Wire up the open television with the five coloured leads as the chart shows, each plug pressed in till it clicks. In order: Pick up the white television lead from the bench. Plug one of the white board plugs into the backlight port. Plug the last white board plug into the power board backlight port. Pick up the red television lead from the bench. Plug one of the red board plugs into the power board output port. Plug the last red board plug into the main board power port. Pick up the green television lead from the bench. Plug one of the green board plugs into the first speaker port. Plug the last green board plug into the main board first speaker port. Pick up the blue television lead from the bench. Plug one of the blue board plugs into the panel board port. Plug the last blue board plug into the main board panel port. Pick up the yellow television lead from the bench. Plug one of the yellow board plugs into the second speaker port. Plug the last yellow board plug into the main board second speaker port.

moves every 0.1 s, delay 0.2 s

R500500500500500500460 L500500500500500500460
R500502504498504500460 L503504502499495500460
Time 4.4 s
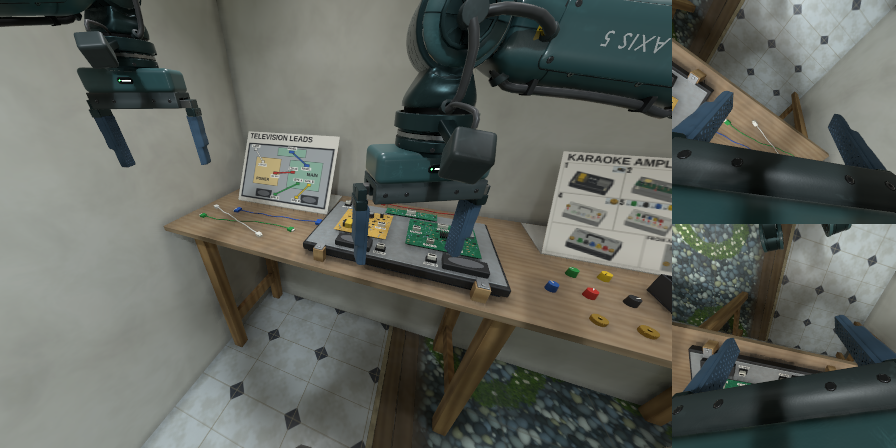C530 R523542307500600500401500486110e596501295 L429524346500600500401500486110e412491277

R500506510495510499460 L507510505497487499460
R501509514493514499460 L510514507496483499460
R501509514493516500460 L510515507496482499460
R501509514493516501460 L510514507496482499460
R500509514493515501460 L510514507496482498460
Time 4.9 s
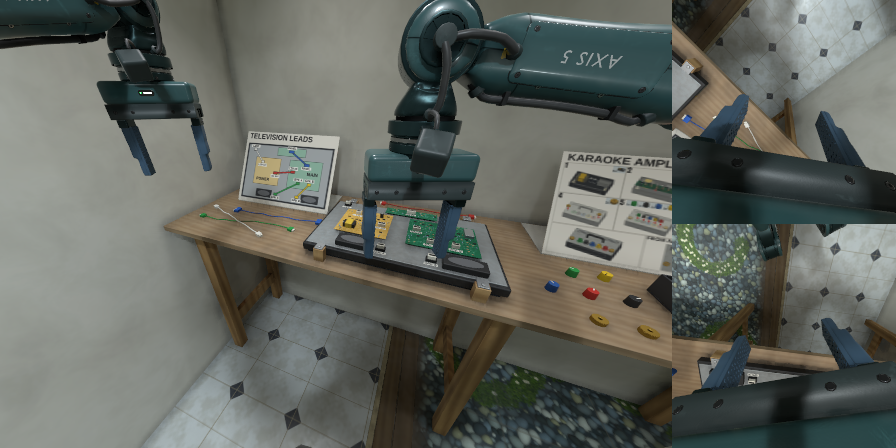C530 R523545311500600493400500499082e595502297 L432528348501600497404500471078e414493280

R500509514493515501466 L510515507496482498464
R501509514494514501500e500504503 L509515507497482498500
R501508514494515502500e501504502 L510514508497482497500
R501508514493515503500e502507503 L510514508497482497500
R501509515493515503500 L510515508497482497500
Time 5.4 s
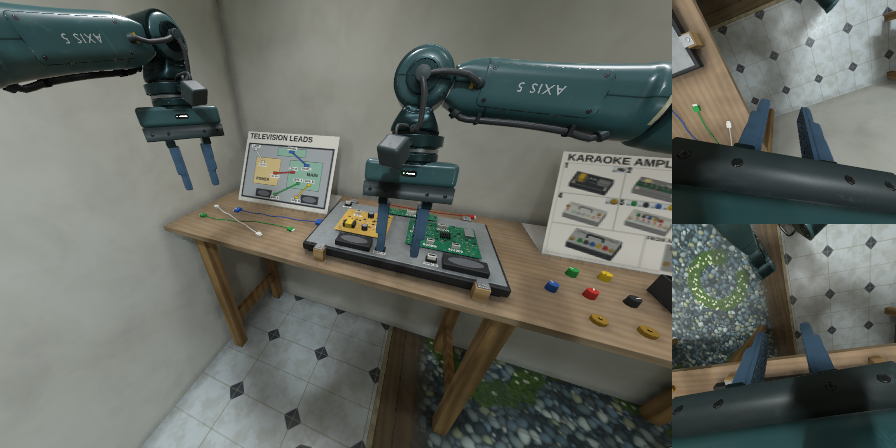C530 R524550320494598479405500531033e594506300 L438537353508599490423500437029e418498286

R501509515494515503500 L509514508498481497500
R501509514495515504500 L509514507498481497500
R501508515495515504500 L510514507498482496500
R501509515494515505500 L510514508498482496500
R500509515495515505500 L509514508498482496500
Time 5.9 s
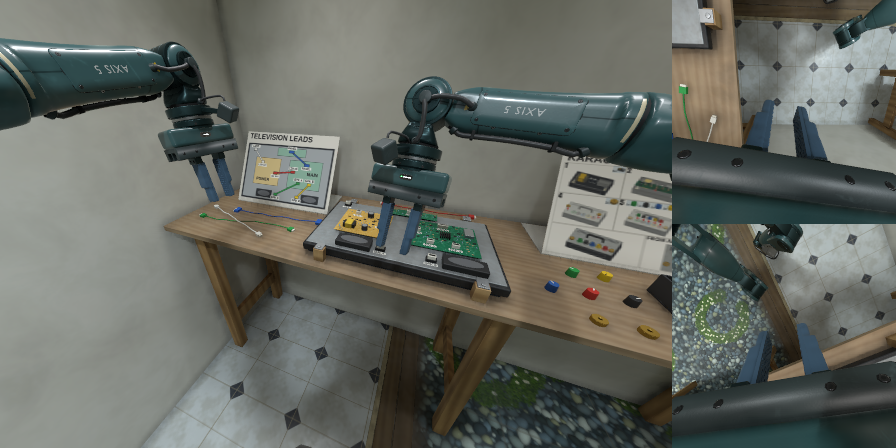C530 R524555328480594471418500557030e596511302 L443545357517598490450500413024e420502290

R501509515495515505500 L509514508499482496500e492510503
R501509515495515505500 L509514508499482496500e490511501
R502509515496515506500 L509514508499482496500e491509500
R502508514497515506500 L509514508500482496500e492505499
R502509514497515506500 L508514508500482495500e492503498
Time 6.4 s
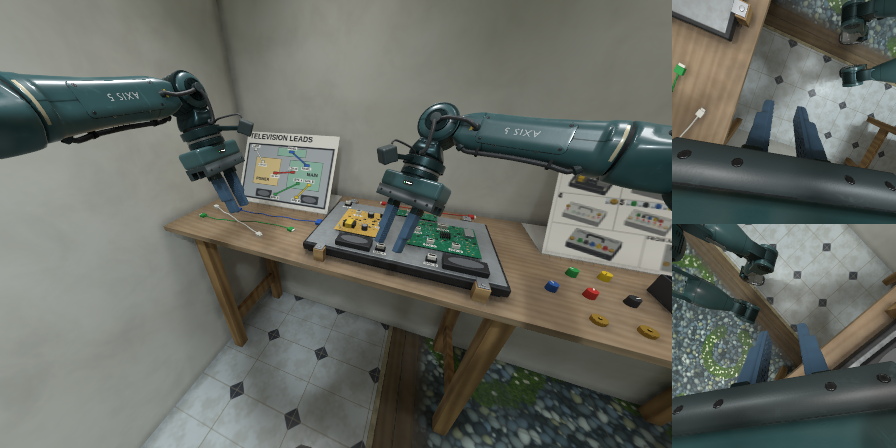C530 R524560336462587470438501579030e599516302 L448553362528596495483499401024e417507291

R501509515497515506500 L508514508500482496500
R501509515497515507500 L508514508501482496500
R502508515497515507500e509507495 L508514507501482496500
R502506511498511505500 L506510505500487497500
L503504502500495498500
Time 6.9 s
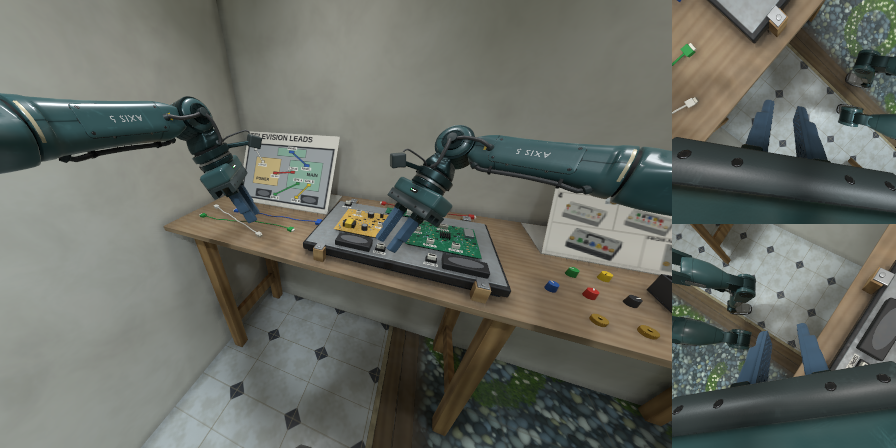C530 R525564345444580478464500593030e604522301 L453561366535593507518500402024e413509291

hold
hold
R500500500
B503502501
B510506502
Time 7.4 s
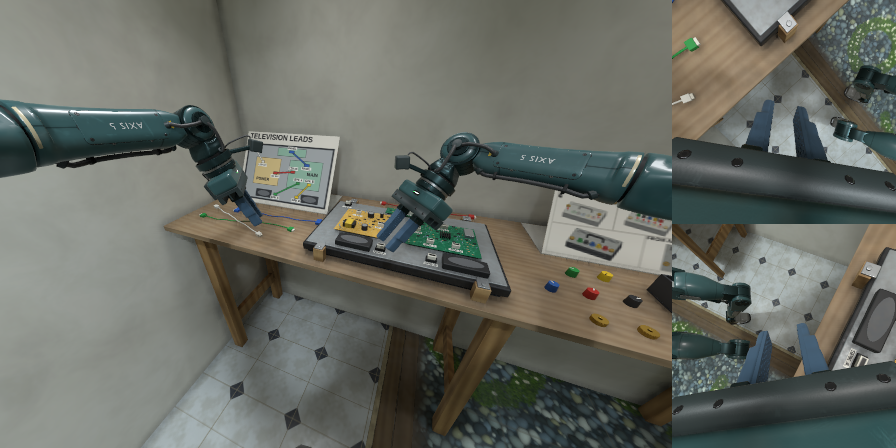C530 R525565347440578481470500595030e606523300 L454563367537593510526500404024e412509290

B520511504
B530516506
B538521508
L499501501 B544525510
B550528511
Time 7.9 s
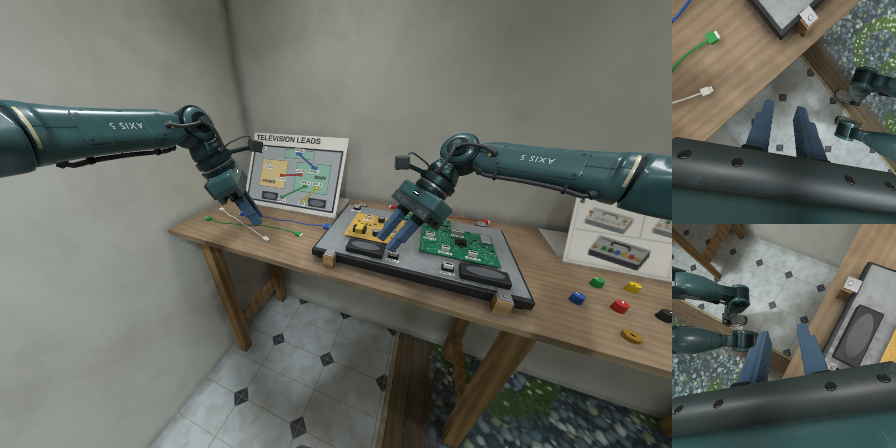C530 R525565347440578481470500595030e608523297 L454563367536593510526500403024e413509289

B553530512
B555531512
B555531512
B553530512
B550529511
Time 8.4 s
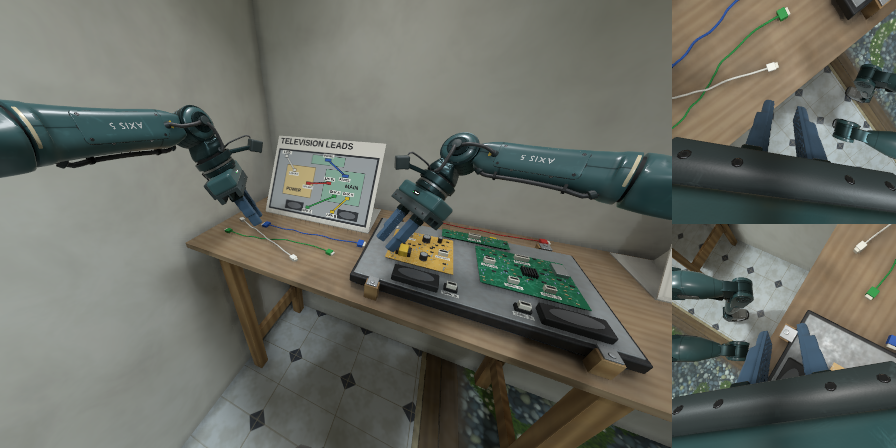C530 R525565347440578481470500595030e606523300 L454563367537593510526500403024e412509290

B545526510
B539522508
B531517507
B522512505
B513507503
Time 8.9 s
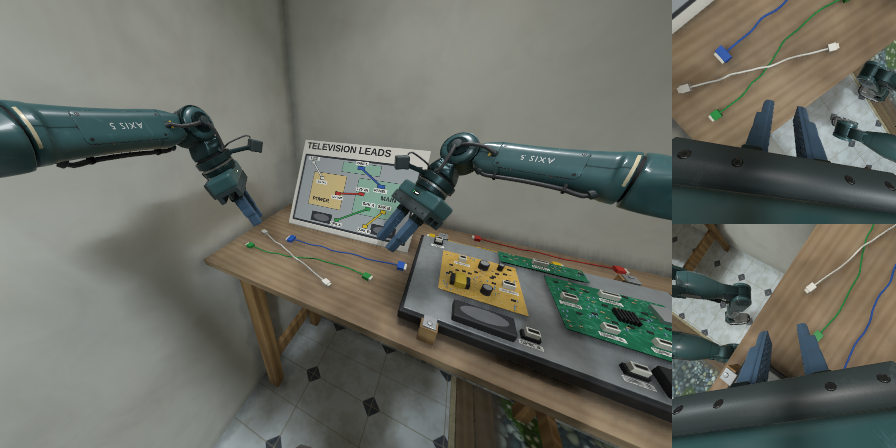C530 R526566346440578481470501595030e608523297 L454563367537593509526499403024e413509289

hold
hold
B500500500
Le496506501
Le492513503
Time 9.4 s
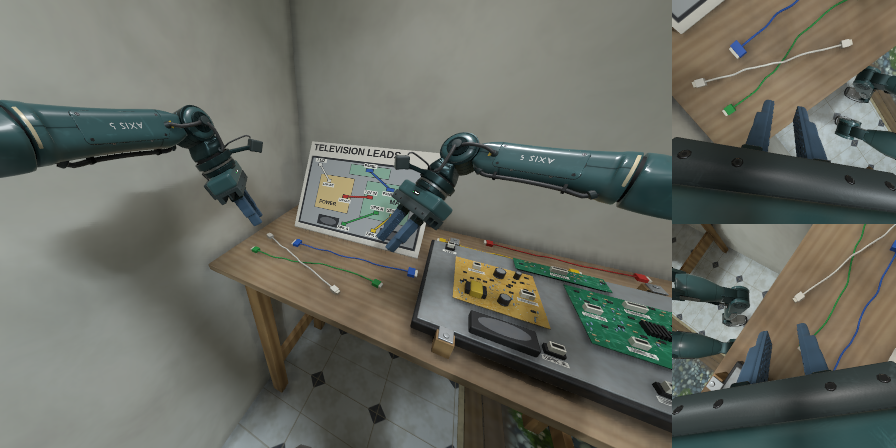C530 R525565347440578481470500595030e606523300 L454563367537593509526500403024e412509290

L500500500e491516503
L501499500e492517503
Le493518503
L500500500e495518504
Le495519503
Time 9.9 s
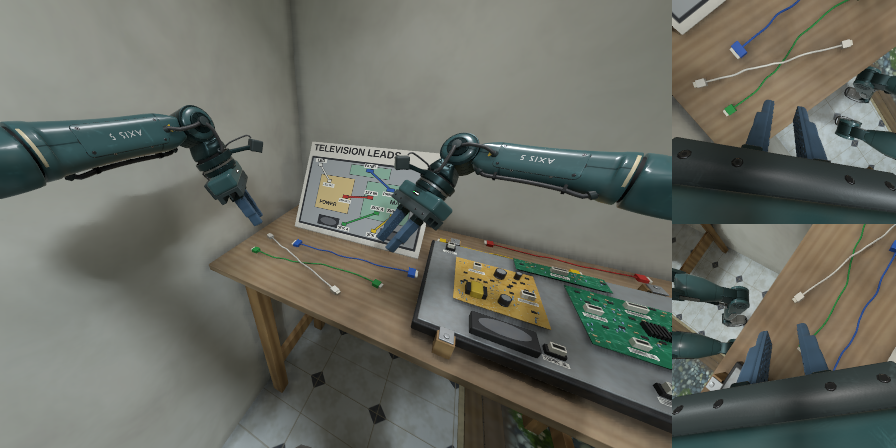C530 R525566347440578481470500595030e606523300 L454563367537593509526499404024e408516292

L500499500e496519503
Le498519504
L500500501501501500500e499519504
L500500501e501518505
L500500500500500500500e501513503
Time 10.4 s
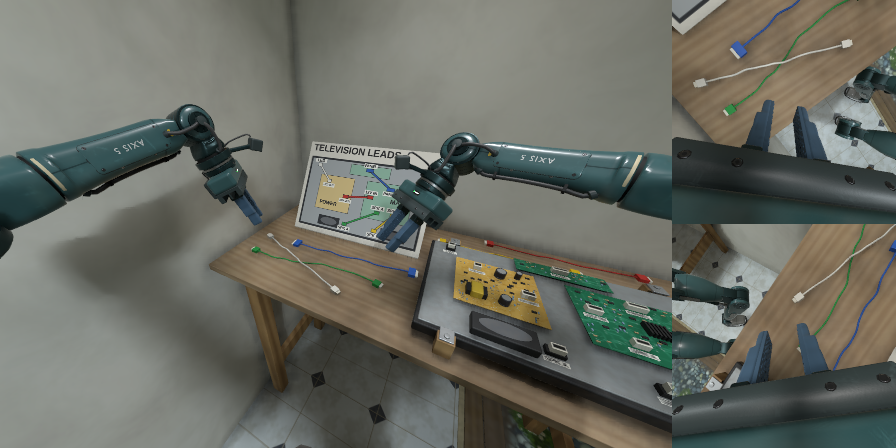C530 R525565347440578481470500595030e606523300 L454563367537593509526499404024e406526294

Le501506502
hold
hold
hold
L502502502500493498500
L504504505501485497500
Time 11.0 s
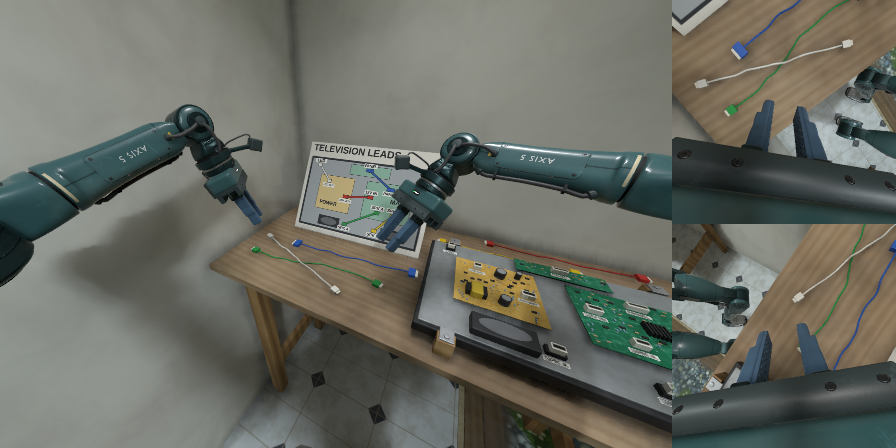C530 R525565347440578481470500595030e606523300 L454563367537593509526500403024e406532295

L504505506502482497500
L504505505502482496500
L505504505501483496500
L504504506502483497500
L504505506502483497500
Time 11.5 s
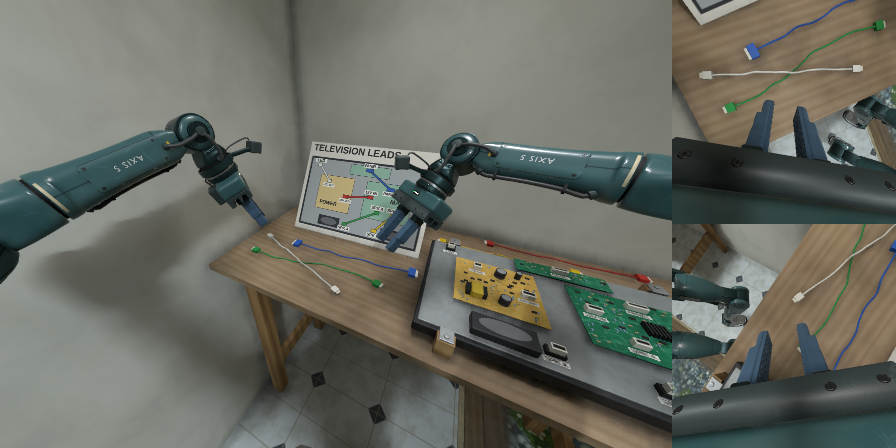C530 R525565347440578481470500595030e606523300 L456565369537590521549500413024e402534293

L504505505502483497500
L504505505503483497500
L504504505503483498500
L504505505502483498500
L504505505503483498500
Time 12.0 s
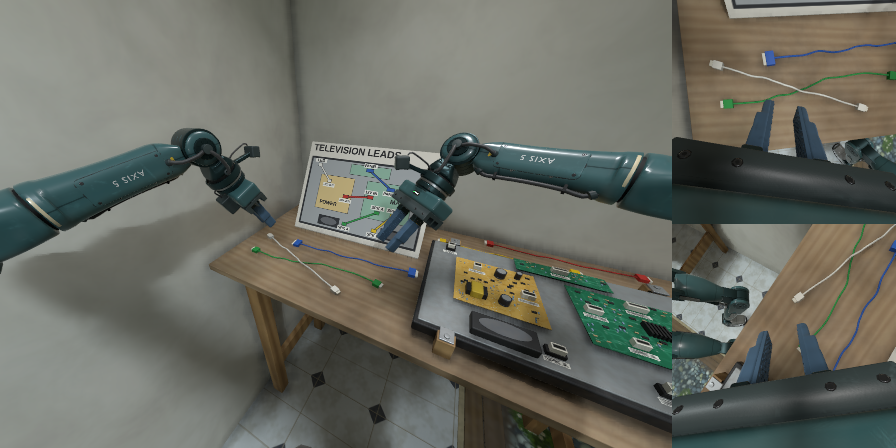C530 R525565347440578481470500595030e606523300 L458568373533587537575500434024e400535291

L504505505503483498500
L504504505503482498500
L504504505503482498500
L503505504503483499500
L503505504503483499500
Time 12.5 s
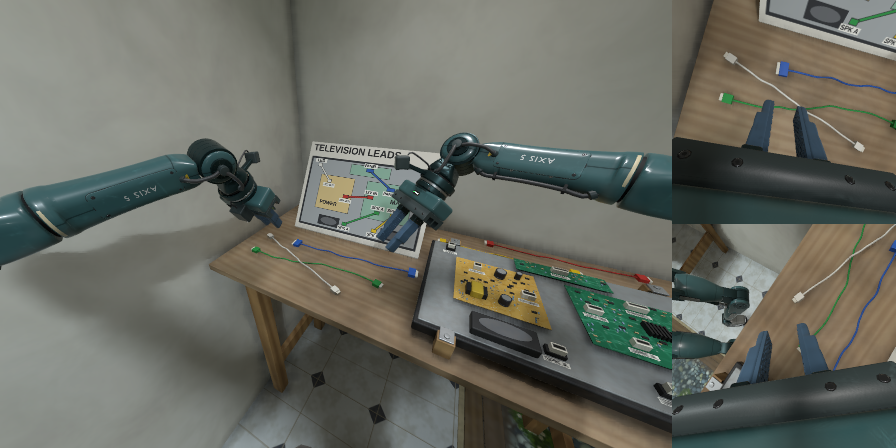C530 R525565347440578481470500595030e606523300 L460570376521584551593500463024e400534292

L504506504503483499500e511494506
L504506504503483500500e513495507
L503505505504482500500e513498507
L503505505504482500500
L504505504503482500500
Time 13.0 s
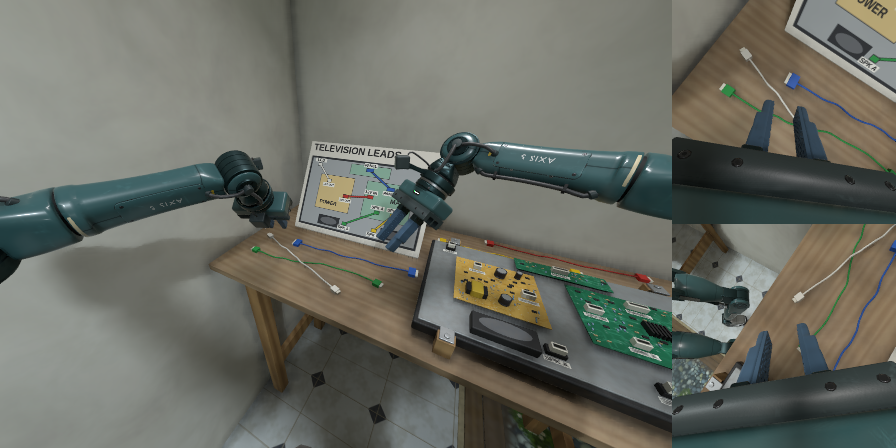C530 R525565347440578481470500595030e606523300 L462573378503580560600500495024e405532294

L504505504503483501500
L504505504503483501500
L504505504503483501500
L503506504503483501500
L503507504503483502500
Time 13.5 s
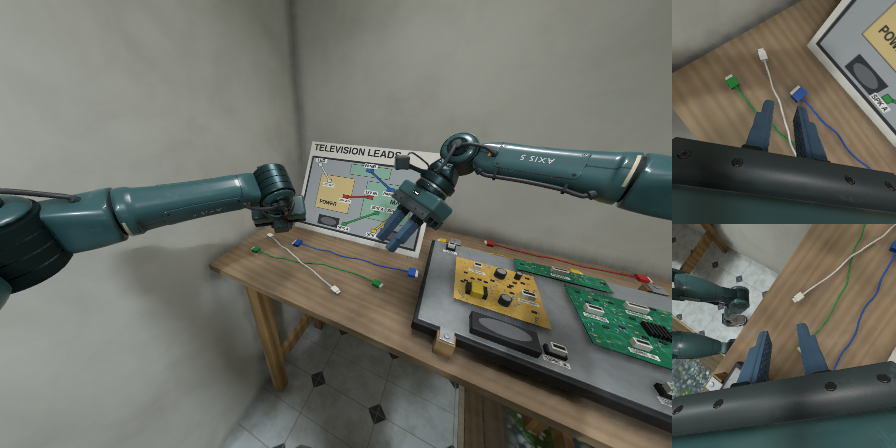C530 R525565347440578481470500595030e606523300 L464576381481576563596500529024e416532300

L504510504503485502500
L504517503502488501500
L502521502502490501500
L501514501
hold
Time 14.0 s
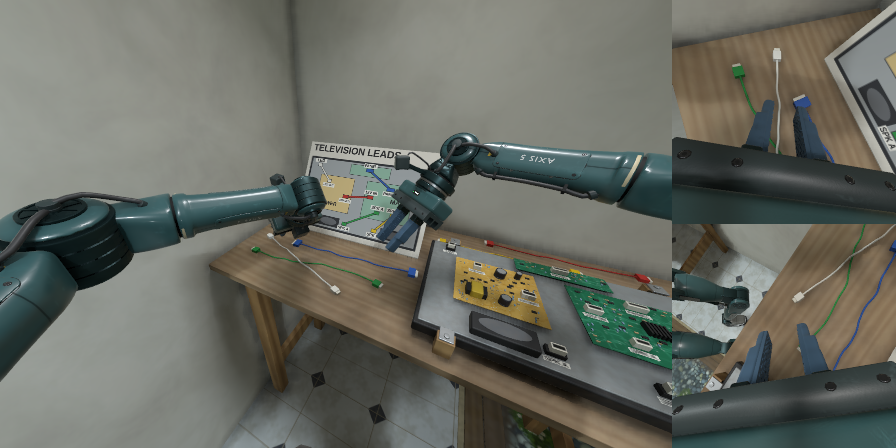C530 R525565347440578481470500595030e606523300 L466581383461571558583500555024e429535304

L500500500500500500500
hold
L500502500
L498512504499501500500
L495522508499502500500
L494527509500503500500
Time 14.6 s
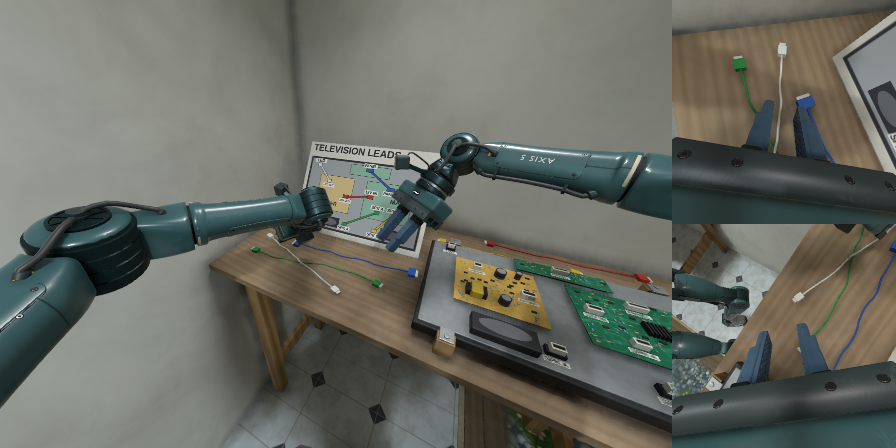C530 R525565347440578481470500595030e606523300 L466585383458570557580500560024e432538304

L495525508
L497520505500501500500
L500515502
L500510500
L500508500
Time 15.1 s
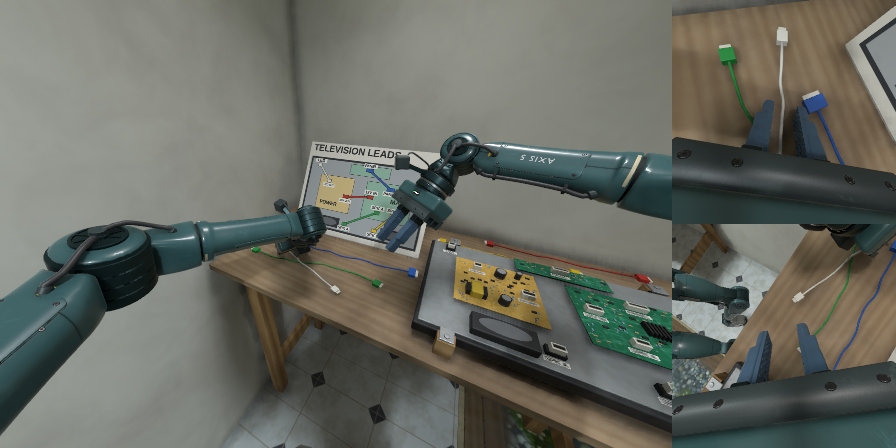C530 R525565347440578481470500595030e606523300 L464598387460571558582501557024e432545305

L500507500
hold
hold
L500504500
L500501500499501499476
hold
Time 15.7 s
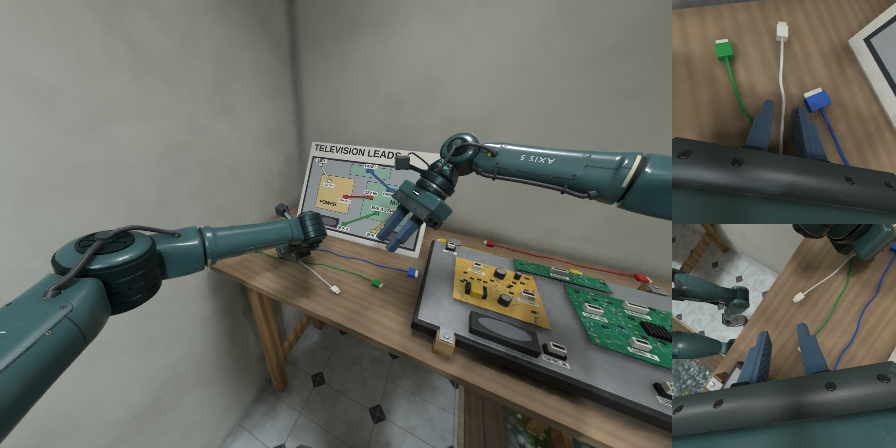C530 R525565347440578481470500595030e606523300 L464599387459570559582501557024e433546305

hold
hold
hold
hold
L501500500500500499500
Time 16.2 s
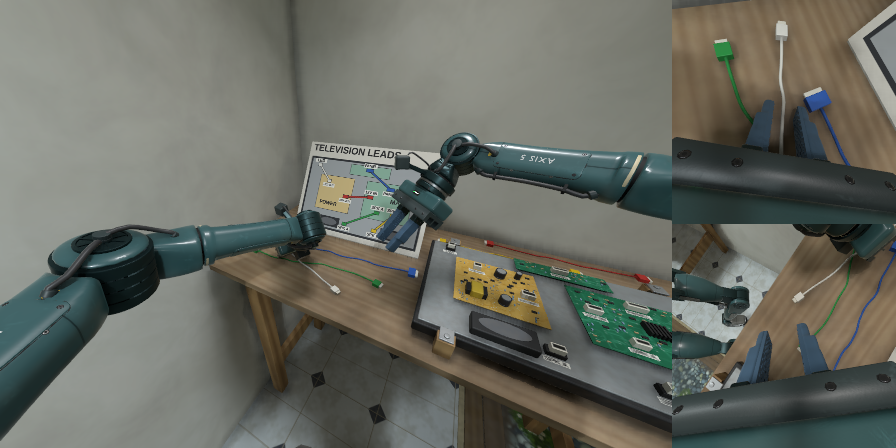C530 R525565347440578481470500595030e606523300 L464599387460571558583500556024e432546305

hold
hold
L501497499
L503492497
L505484494
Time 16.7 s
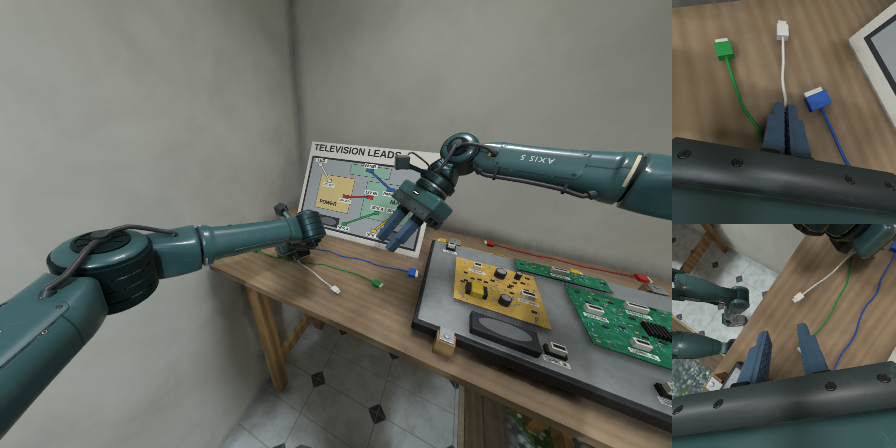C530 R525565347440578481470500595030e606523300 L464599387460571558583500556002e432546305

L507477491500501500500
L507469491500503500500
L507462492500506501500
L506457493500508501500e490474496
L504454495500510500500e487472494
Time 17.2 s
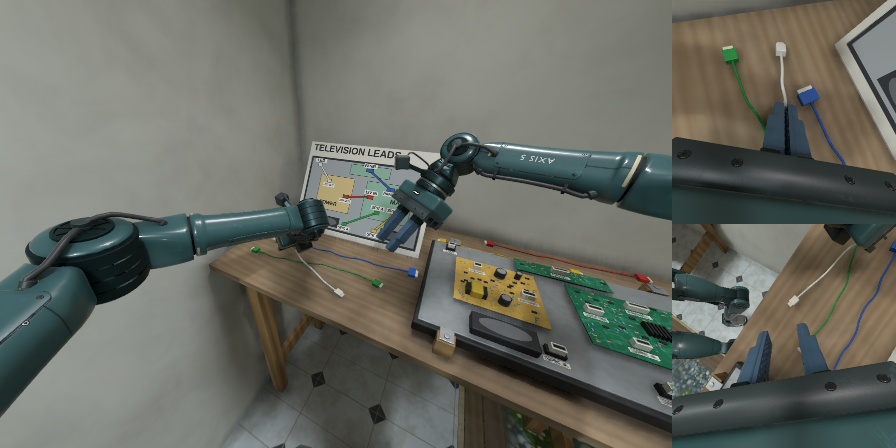C530 R525565347440578481470500595030e606523300 L467589383462571559584500554002e430540304

L502453498500511500500
R499500500 L502452500500512500500
R498500501500502501500 L503453499500509500500
R497500502500503501500 L504453497500505500500
R495499502499505502500 L506456495500500500500
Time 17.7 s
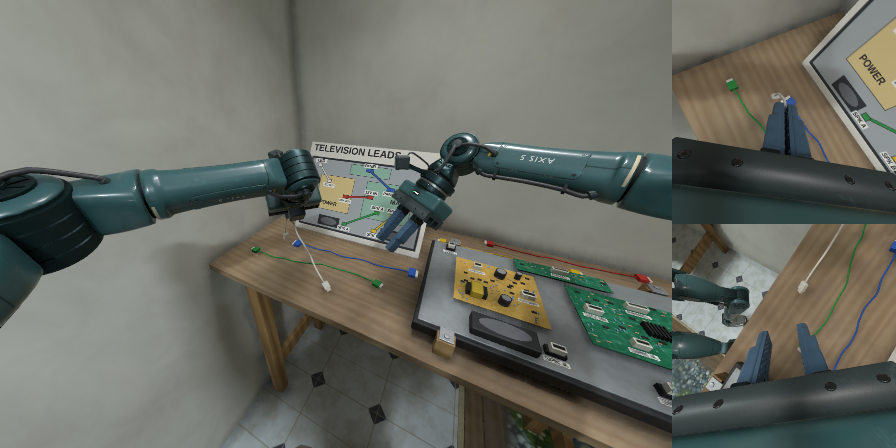C530 R525565347440578481470500595030e606523300 L469566381472571565592500539002e423526301

R493499502499506503500 L508458493500496500500
R494499503500506503500 L508466493500493501500
R495499503500506503500 L508474493500492501500
R495500502500505502500 L506482495500494500500
R496500501500503501500 L503488497501496500500
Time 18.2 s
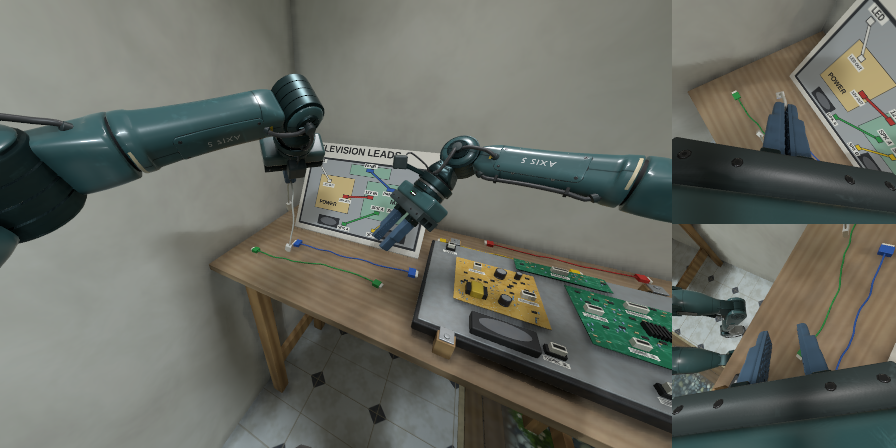C530 R522565348435575486479500598030e607524299 L473540378473571565592500538002e428515299

L501495499
L501499500500499500500
hold
hold
hold
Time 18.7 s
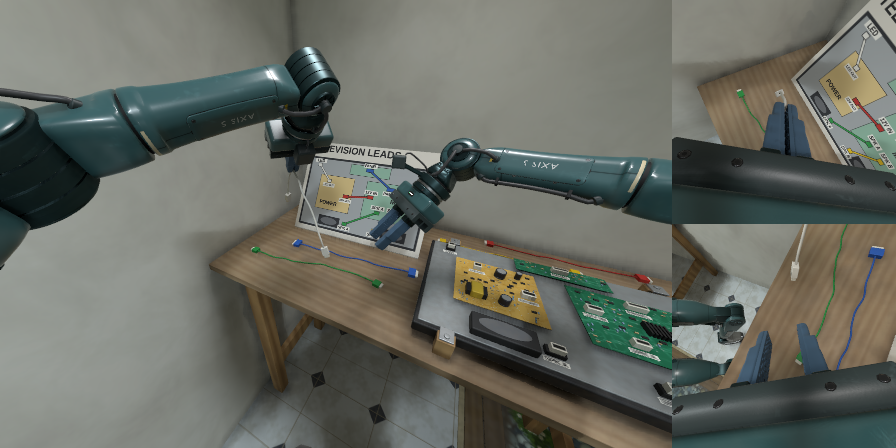C530 R521565348433574489484500599030e607524299 L475535376468571563590500545002e433512298

B501500498
B504498491
B508495479
B513492465
B517490453
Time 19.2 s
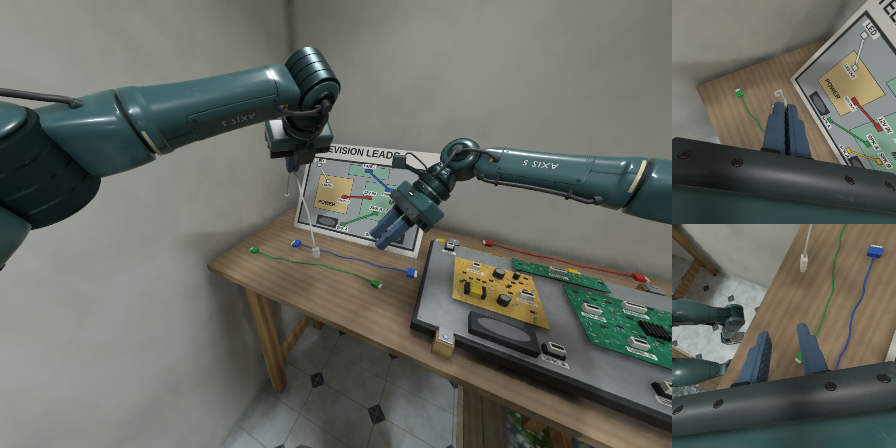C530 R521565348433574489484500599030e608524299 L475535376469571563589500545002e433512299

B521488444
B524486436
B526484430
B526483428
B526483428
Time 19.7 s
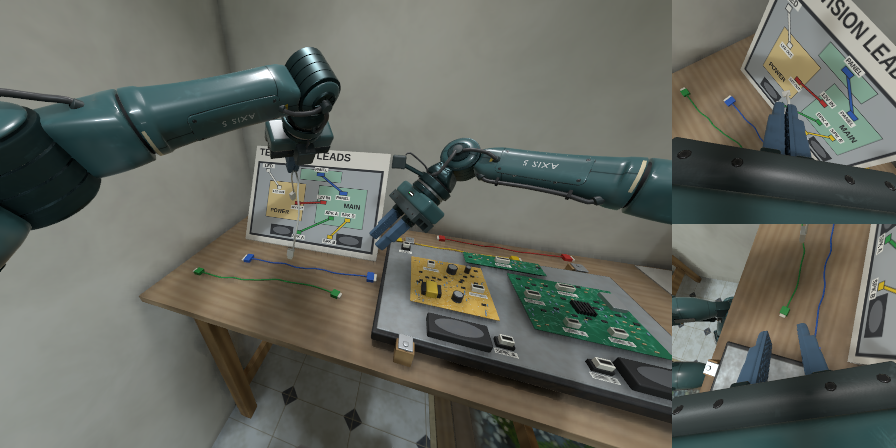C530 R521565348433574489484500599030e608524299 L475535376469571563589500545002e433512298

B525484430
B524486436
B521487443
B517489453
B513492464
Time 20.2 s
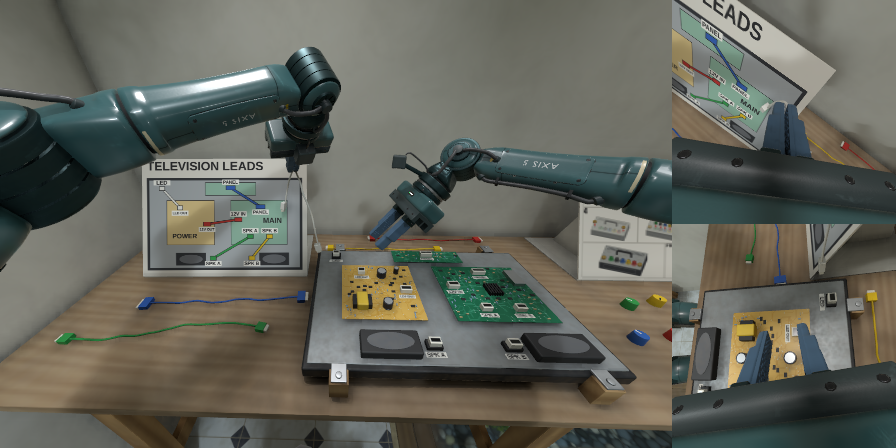C530 R521565348433574489484500599030e607524299 L475535376468571563589500545002e433512298

B509496477
B503499491
hold
hold
hold
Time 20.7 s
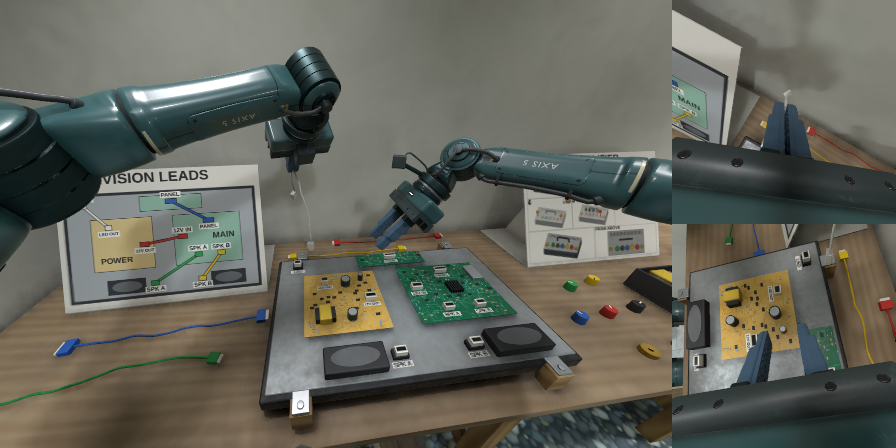C530 R521565348433574489484500599030e607524298 L475535376468571563589500545002e433512298

hold
R498499500500501501500 L502499499500501500500
R496498501500502501500 L506498497500503500500
R494497502500504502500 L511496496500505500500
R491495503500507503500 L514495494500507500500
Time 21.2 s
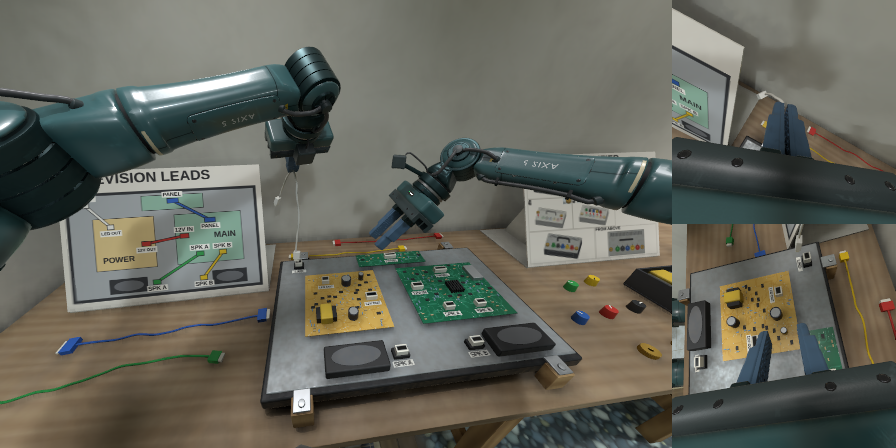C530 R521565348433573489484500599030e607524299 L475535376469571563590500544002e433512298

R488494504500509504500 L519494492500510500500
R485495505500510504500 L522493491500511500500
R485499505500510504500 L524492490500511500500
R486503505500510504500 L523492491500511500500
R487507504500508504500 L520494492500510500500
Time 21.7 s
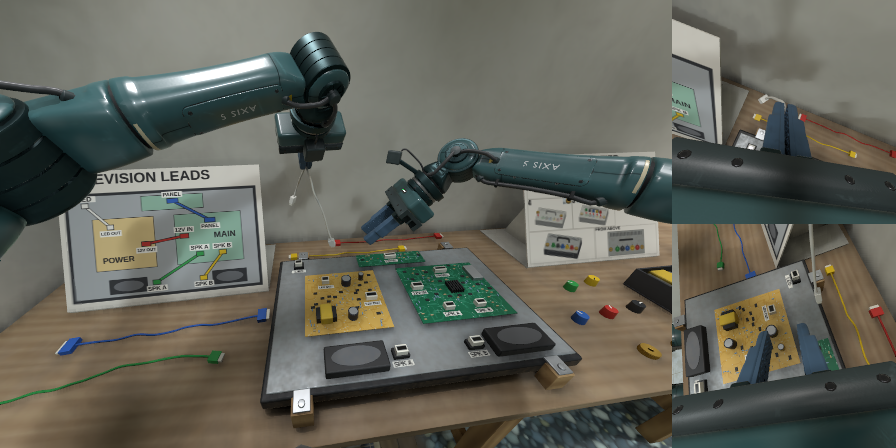C530 R515562350428569499498500600030e607523298 L484532373479571567595500530002e433511298

R490510503500506503500 L516495494500508500500
R493512502500505502500 L510497496500506500500
R496512501501503502500 L506498497
R499510500 L503499499500501499500
R500508500
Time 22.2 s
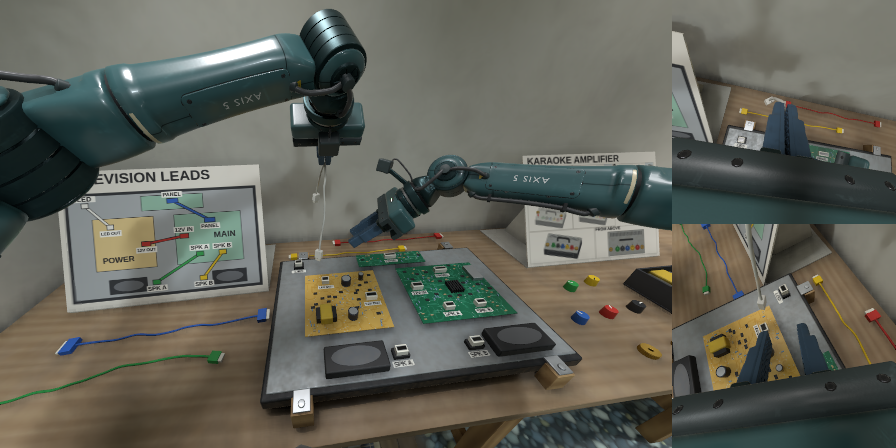C530 R509566352424565509512501599030e607524299 L494529369490571570599501514002e435509297

R500504500
hold
hold
hold
R500500500
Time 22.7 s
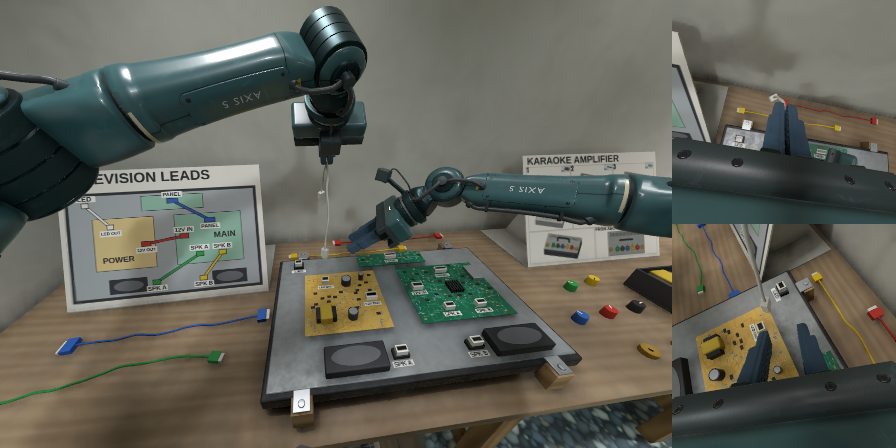C530 R508570352424564510513500599030e607526299 L494528369491571570599500513002e435509297

Re502511501
R499501499e503519502
Re503522502
Re502523502
R499500500e500523503
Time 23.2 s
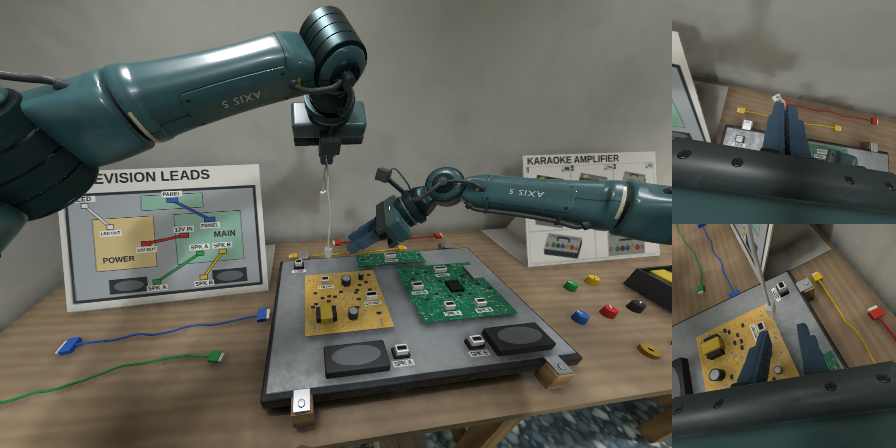C530 R508570352424564510513500599030e608530300 L494528369491571570599500513002e435509297

R499500500499500500500e499523503
Re499524502 Le500501501
R499500499e497524502
Re496524502
Re496525501
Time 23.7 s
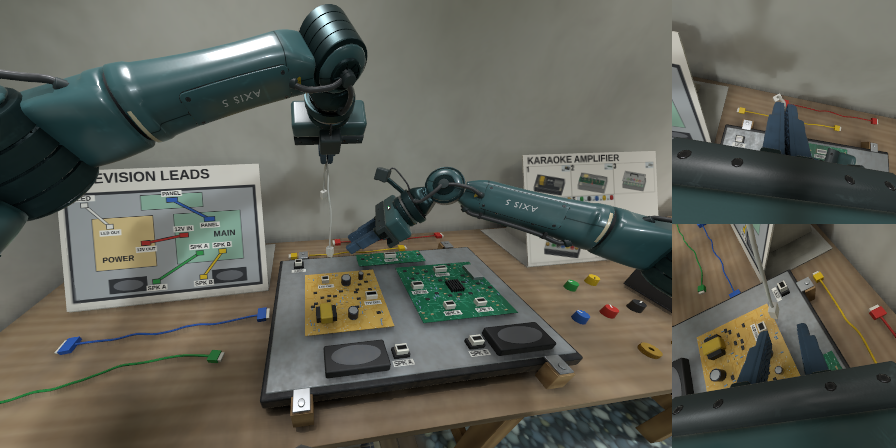C530 R508569352424564510513500599030e608543301 L494528369491571570599500513002e435509298

R499500500e495524501
Re492524502
R499500500e491526501
Re490525501
hold
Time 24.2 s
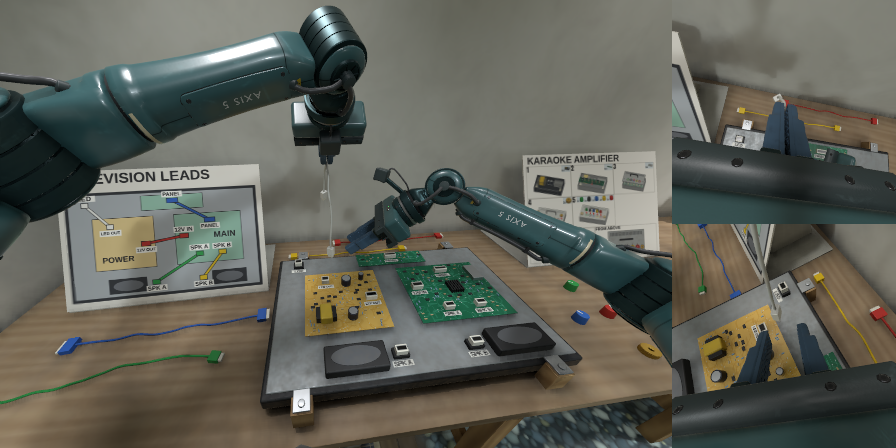C530 R508570352424564510514500599030e605556302 L494528369491571570599500513002e435510298

hold
hold
hold
R489504500500505500500
R477507500499510500500
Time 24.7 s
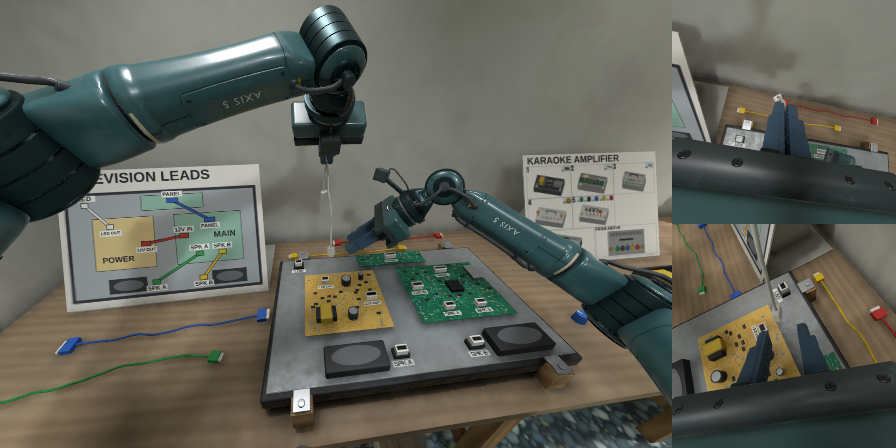C530 R508570352424565511514500599030e603563302 L494528369491571570599500513002e435510298

R472508500499512500500
R475507500500512500500
R485503500500507501500
hold
R500500500500500500500 L500500500
